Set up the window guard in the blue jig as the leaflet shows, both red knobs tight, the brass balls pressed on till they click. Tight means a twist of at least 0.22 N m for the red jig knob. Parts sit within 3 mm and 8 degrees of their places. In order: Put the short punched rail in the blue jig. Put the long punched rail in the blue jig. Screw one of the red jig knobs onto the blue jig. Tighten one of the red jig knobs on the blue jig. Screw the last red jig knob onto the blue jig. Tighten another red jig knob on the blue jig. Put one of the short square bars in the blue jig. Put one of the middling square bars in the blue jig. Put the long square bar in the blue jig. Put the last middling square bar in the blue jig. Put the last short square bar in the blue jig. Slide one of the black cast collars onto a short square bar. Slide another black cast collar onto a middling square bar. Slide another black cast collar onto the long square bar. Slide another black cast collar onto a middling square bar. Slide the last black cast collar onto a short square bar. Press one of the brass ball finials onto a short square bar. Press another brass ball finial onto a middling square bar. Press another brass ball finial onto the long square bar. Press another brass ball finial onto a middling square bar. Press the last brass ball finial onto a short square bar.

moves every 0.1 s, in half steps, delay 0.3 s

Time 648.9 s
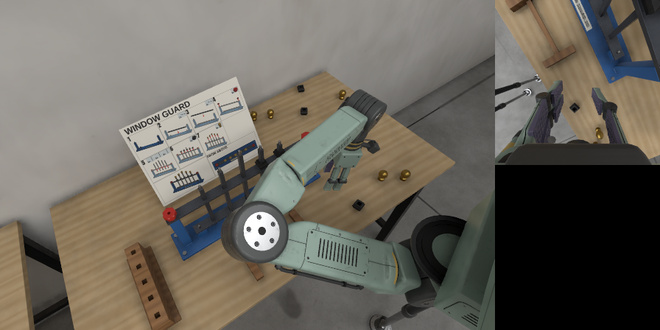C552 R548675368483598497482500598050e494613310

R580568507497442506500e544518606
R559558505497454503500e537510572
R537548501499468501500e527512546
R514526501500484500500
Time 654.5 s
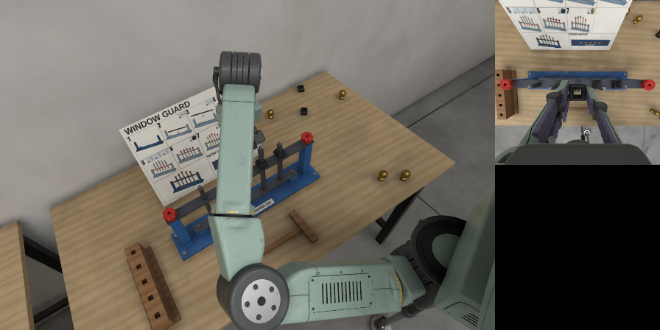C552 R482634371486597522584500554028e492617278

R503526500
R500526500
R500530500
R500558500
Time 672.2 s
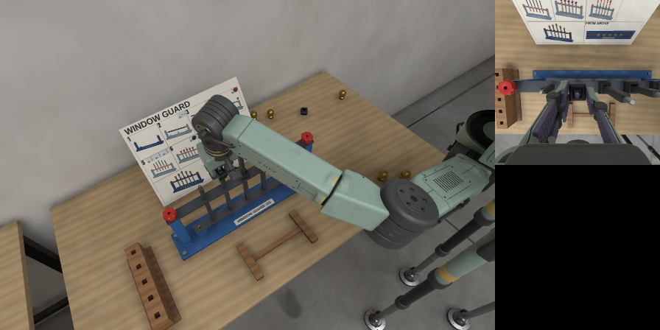C552 R468656362486597522585501553028e555620307

R500512500
hold
hold
hold
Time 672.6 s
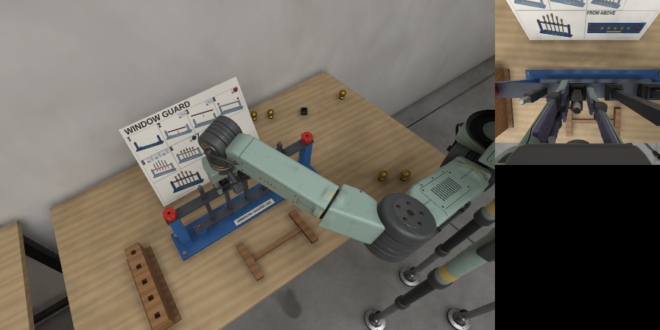C552 R468665362486597522585501553028e555623306

R500502500499500499515
R500502500499500499514
R500502500
hold
hold
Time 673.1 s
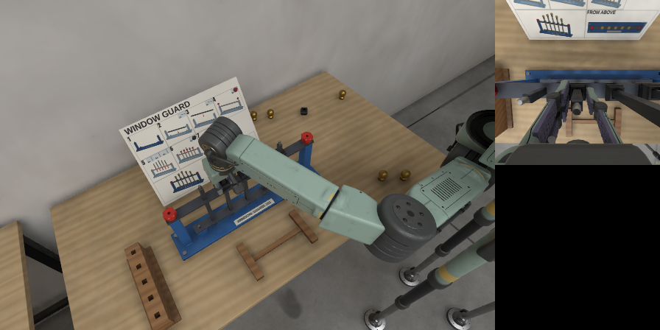C552 R468666362486597522585500553028e555623306

hold
hold
hold
R500470500
R500438500
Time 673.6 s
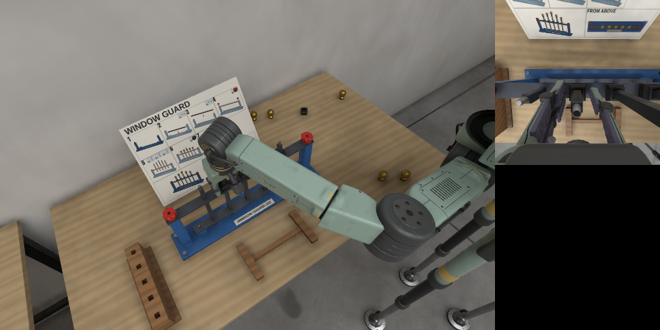C552 R468666362486597521585500553042e555623306

R500412500
R498404504500502500508
R489416526500512500500
R482446552500524500500
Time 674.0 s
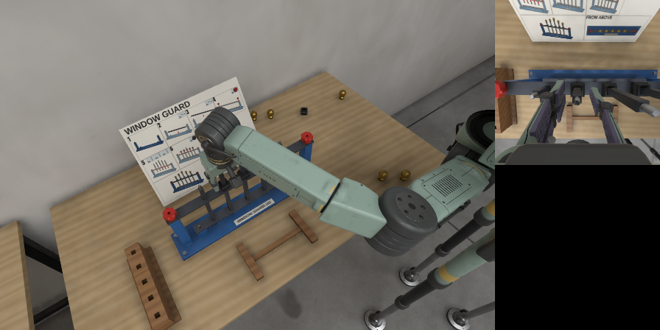C552 R468657362486597522585500553042e555620308

R490488577500536500500
R506518595500542500500
R525534597500544500500
R538538593500546500500
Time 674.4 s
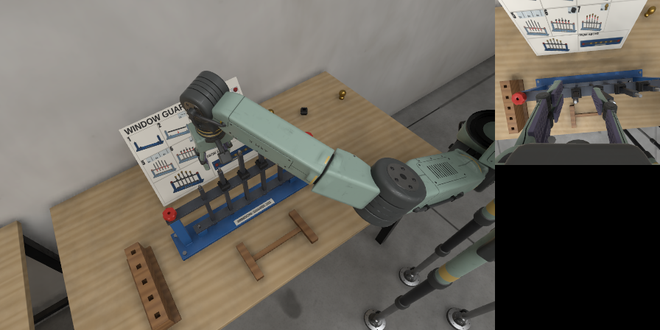C552 R466642370489597523591500542050e551613318

R546540588500546500500
R550540587500546500500
R555540583500544500500e484532515
R556540581500544500500e484528521
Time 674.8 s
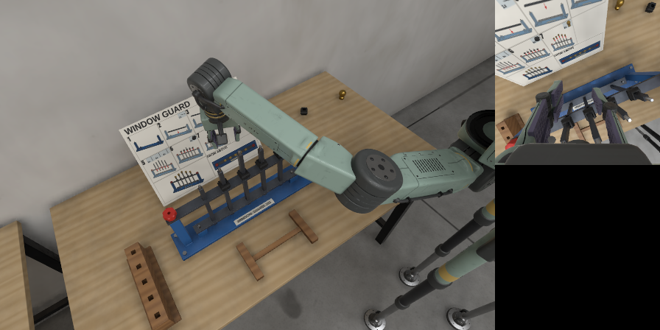C552 R473650393499597525600500505050e545618328

R556542581501546499500e483526526
R558542583501548499500e483528532
R558542580501546499500
R559542581500544500500
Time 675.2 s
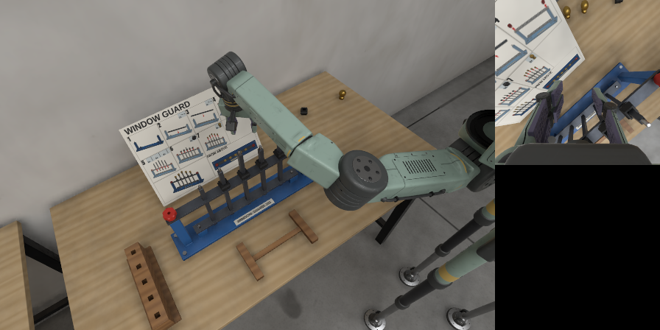C552 R484658409506597524597500475050e542622331

R558540580500544500500
R558542583500546500500
R556542581501546499500
R556542581501546499500
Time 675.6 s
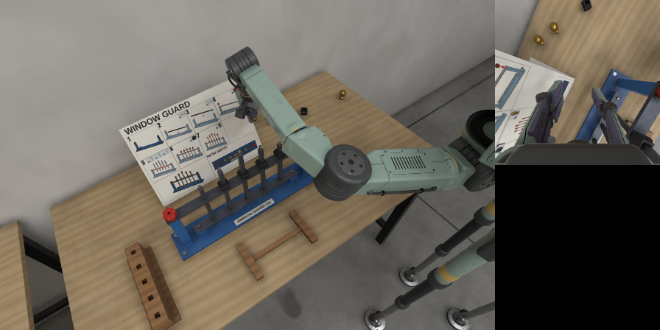C552 R497667426514597521583500444050e538627339

R559542581500546500500
R558542583500544500500
R556540581501544501500
R558542580501546501500
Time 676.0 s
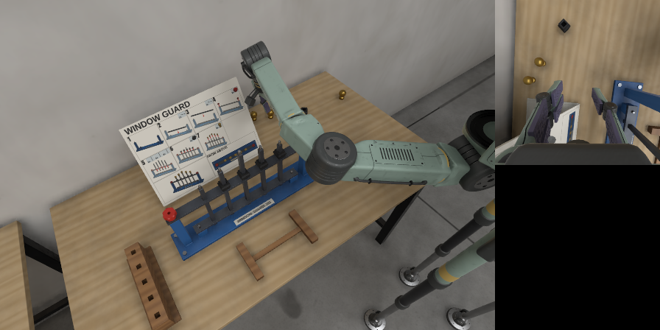C552 R511677446522597514555499416050e534633357

R556540579500546500500
R556542581501546499500
R554544578503544500500
R551544573501542501500
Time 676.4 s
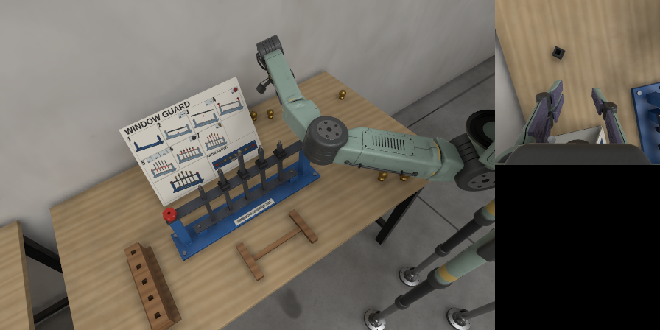C552 R521685462525597507527500404050e535636370

R539544554500532500500
R521538532501522501500
R509522513
hold
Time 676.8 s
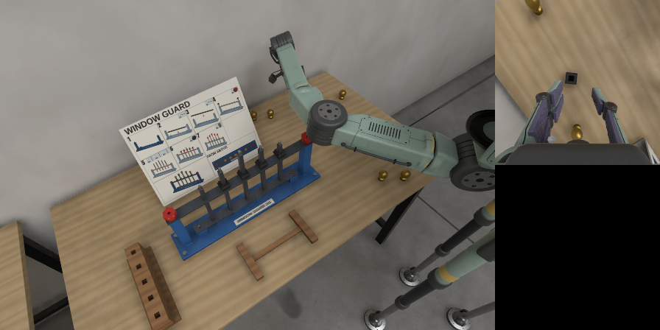C552 R533695478527596498495500400050e539641390

R500500500500500500500
hold
hold
R504530499
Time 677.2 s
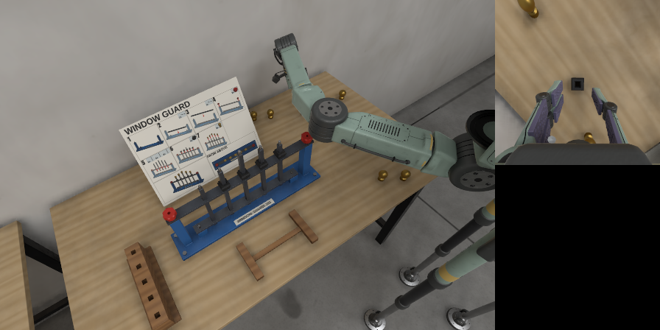C552 R535699481526597497488500401050e541644395

R511558498500502500500
R511562498
R510542499
R506518500
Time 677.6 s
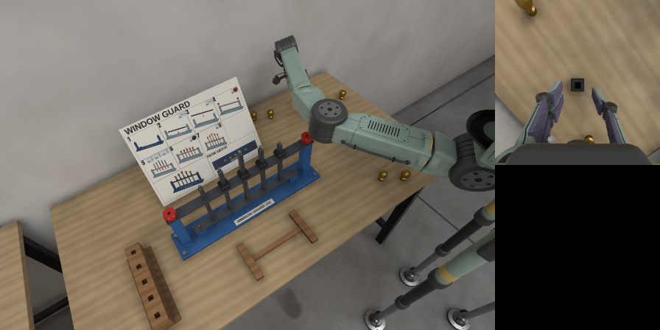C552 R536703481526597497488500401050e541645395

R503506500
hold
R499500499500500500460
R499500499500500500460
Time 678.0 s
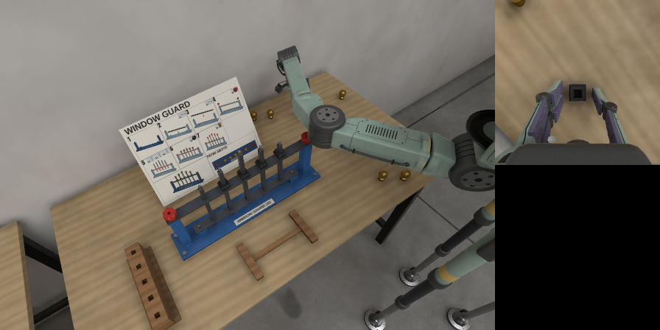C552 R538711481526597496487500401050e541650394

R500500500500500500460
R500500500500500500460
R500500500500500500462
hold
hold
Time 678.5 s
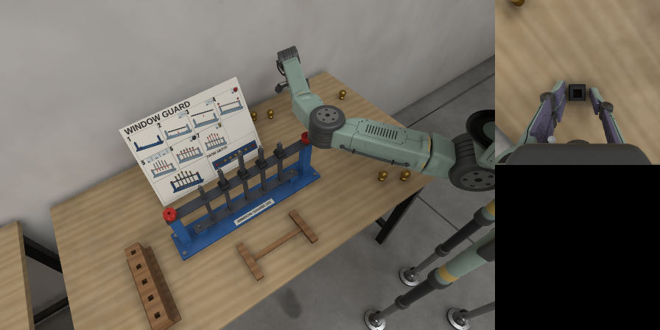C552 R537711480526597496487500401033e541650394

hold
hold
hold
R496470496
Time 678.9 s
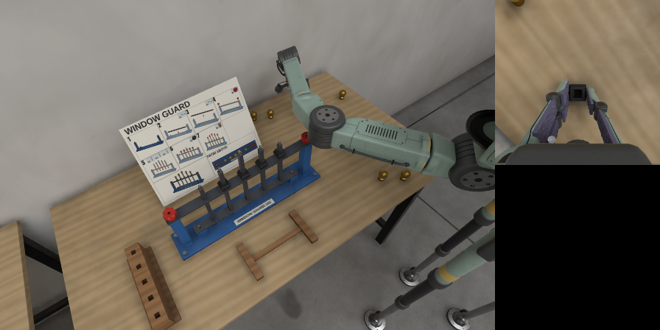C552 R537711480526597496487500401028e540650394

R491440487500496500500
R479430465500484500500
R465434445500470500500e477476434
R457442433501462499500
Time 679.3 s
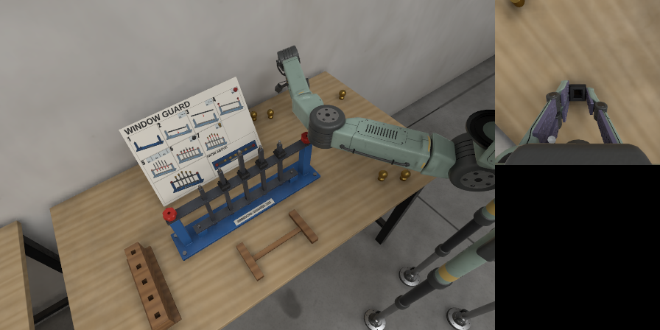C552 R537709480526597496487500401028e540648394

R453448429500462500500
R452450427499462499500
R452450427499460499500
R452450427499460499500
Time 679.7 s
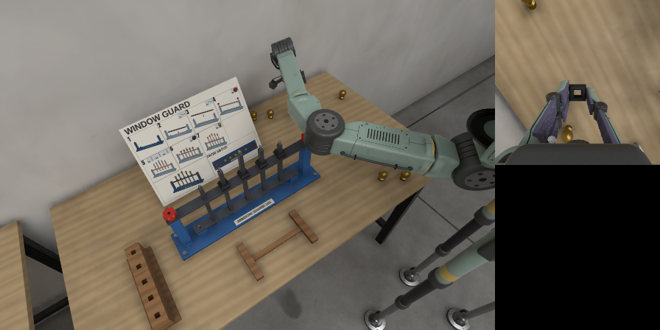C552 R529693468525597503510501400028e535641376

R453448426499462499500
R452450427499462499500
R452450427500462500500
R452450427500462500500
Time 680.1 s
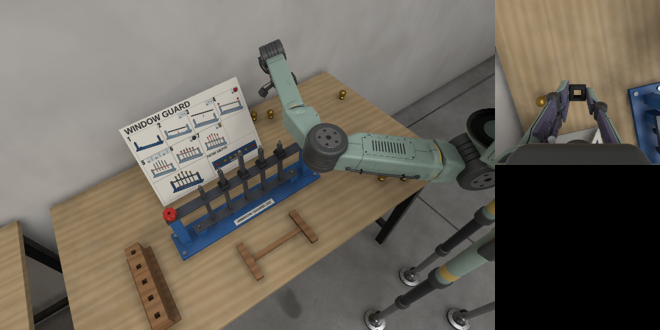C552 R520684454524597510535501406028e534637363

R453450426499462499500
R452450425499460499500
R452450427500460500500
R452450427500462500500
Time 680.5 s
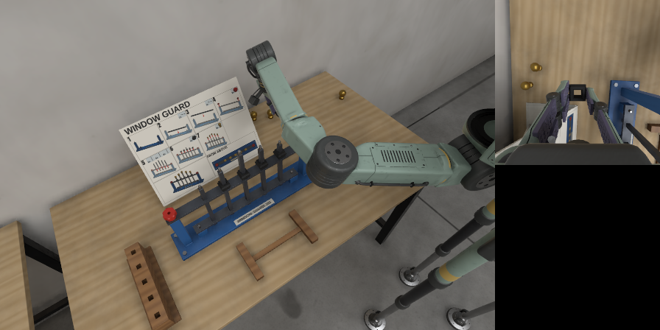C552 R509672436520597517563500422028e536630345

R452448427500462500500
R450448426500462500500
R452452427500462500500
R452454427499462499500
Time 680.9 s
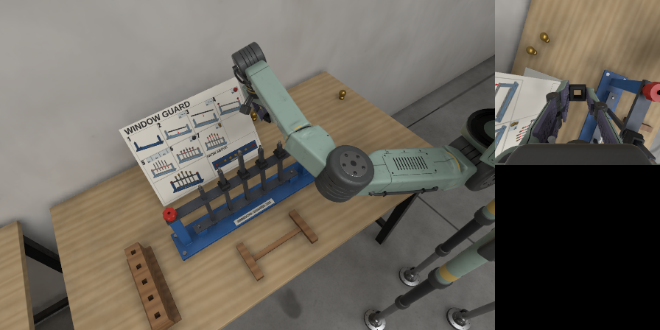C552 R500662422515596521581500441028e539625336

R450456426497462500500
R449460422499460501500e516484479
R449464422500462500500
R449470422500462500500
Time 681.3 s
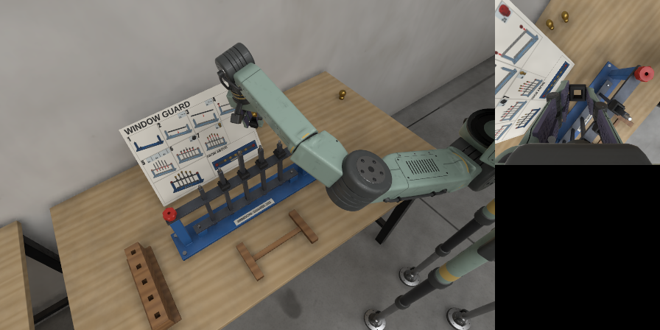C552 R489651406509596525594500467028e543619329

R448474420499462501500
R445480417499460501500
R445486417500460500500
R445494417500462500500
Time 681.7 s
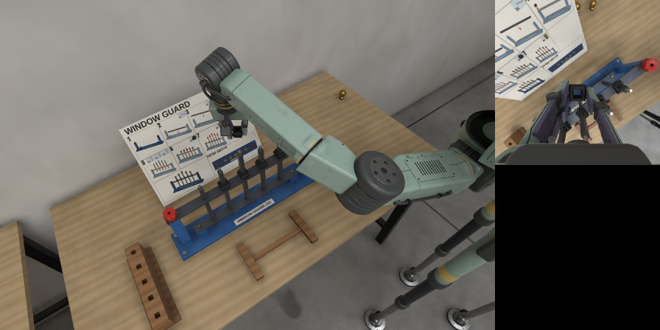C552 R478643389502596526600499495028e546616325

R445500417499462501500
R446508419499462501500
R449516422499462501500
R464530443499470501500
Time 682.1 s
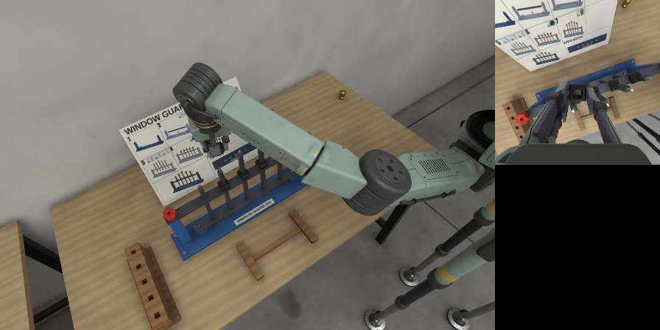C552 R466640371494596526597499525028e547614324

R476536465499478501500
R489526485
R497508497
R501500501500500500500
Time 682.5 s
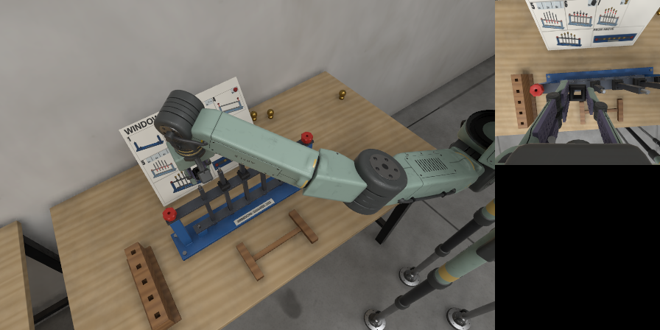C552 R455645354487597523586499551028e547617324

hold
R500502500
R500508500
R501516501
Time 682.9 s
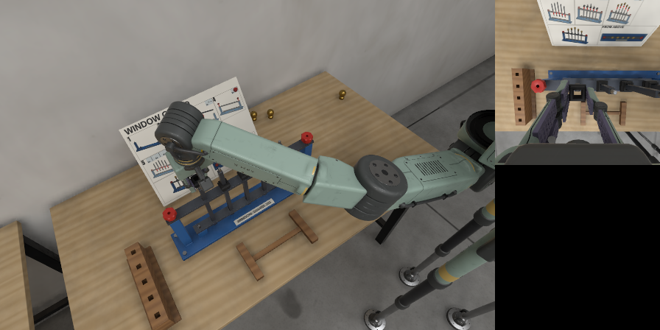C552 R454647353486597522584500554028e547617323

R501524501500502500500
R500526500
R501526499
R500528500
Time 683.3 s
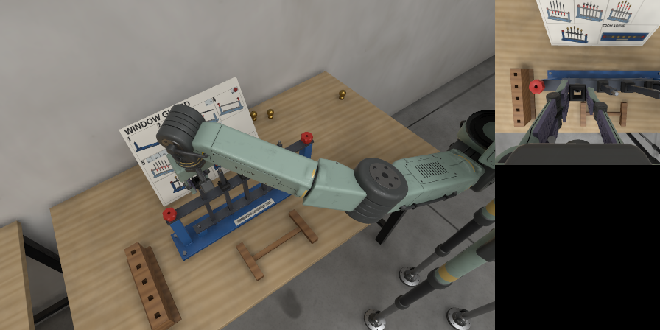C552 R454650354486597522585500553028e547618321

R500550500
R500572500
R500558500
R500530500
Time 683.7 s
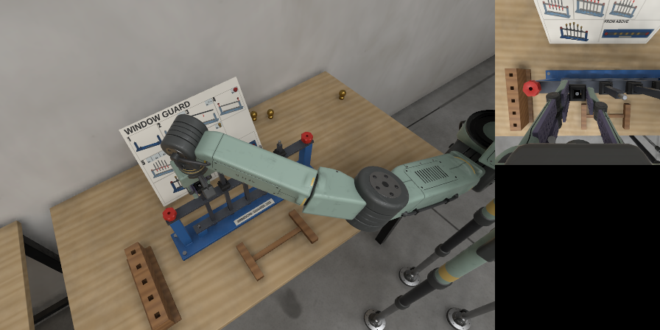C552 R454658353486597522585500553028e547622318

hold
hold
R500502500
hold
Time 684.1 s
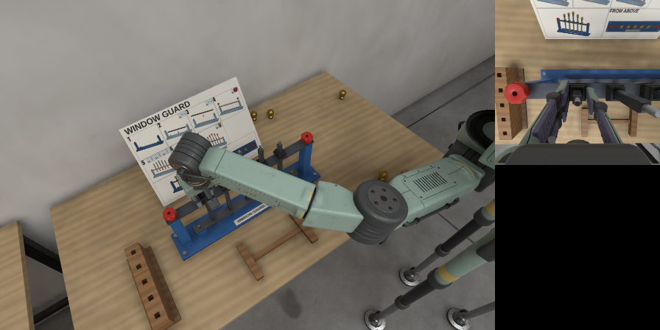C552 R454666353486597522585500553028e548626315

R500502500500500500514
hold
hold
R500500500
hold
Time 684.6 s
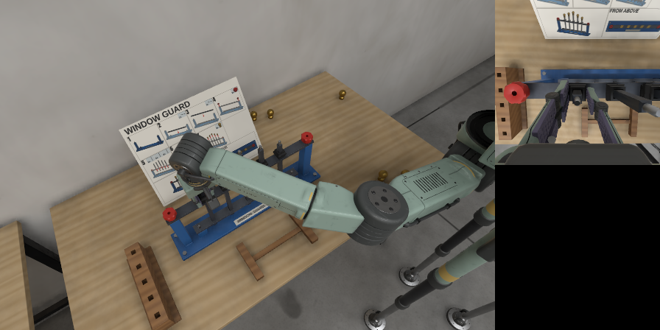C552 R455666353486597522585500553033e548626315

hold
R500470500
R500438500500500500508
R500408500500504500500
R501400504499512499500
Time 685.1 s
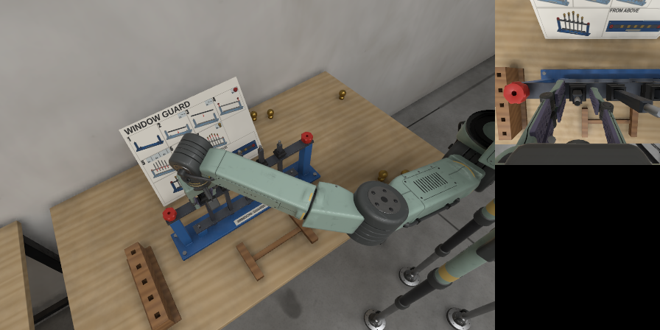C552 R455666353487597522585500553042e548625315

R512406530497532500500
R525428559496550498500
R534454583494560500500
R539476598494562500500
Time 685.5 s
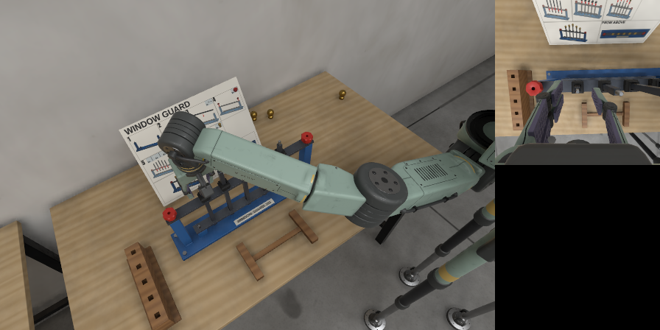C552 R455649353488597523587499549050e546618323

R540490599493562498500
R540494602494560500500
R541498603496560501500
R540500602496560501500
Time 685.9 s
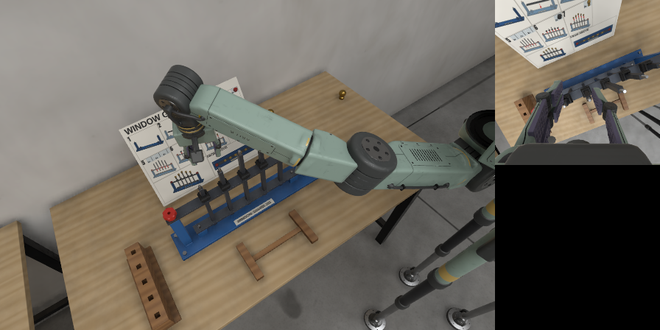C552 R461638370497597522599500510050e544613335

R540502602496560501500
R541506603496562501500
R540512602496562501500
R537520599497560503500
